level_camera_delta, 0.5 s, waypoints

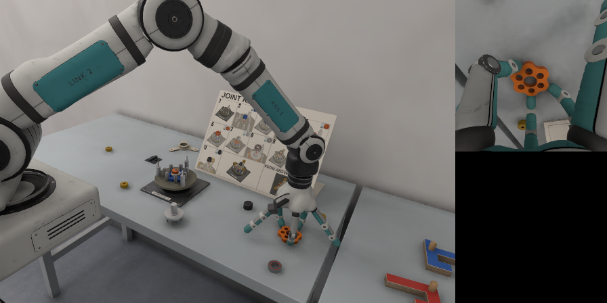R 198 550 672, 0 100 0, 17 0 99, 57, tips 0 -36 147, 113 -37 129, 22 30 147, -21 29 147, -112 -36 130. Base. Camera 565, 2 43 90, 100 -5 0

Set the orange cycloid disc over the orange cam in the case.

R500484500500500500483t500520491i489504509m490487494r510487494l511503509 B500500500
